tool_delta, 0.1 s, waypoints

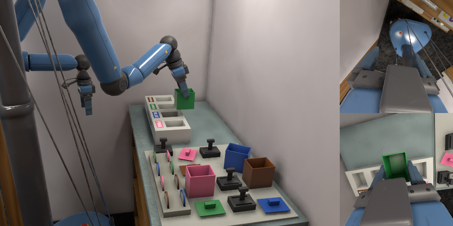R 75 436 1260, 34 94 6, 18 0 -98, 59. L -387 552 1315, 0 100 0, 44 0 -90, 94. Base. Camera 617, 1 40 92, 100 -2 0

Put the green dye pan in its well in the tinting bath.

R463425481501499499490 L500500500500500500500 B500500500
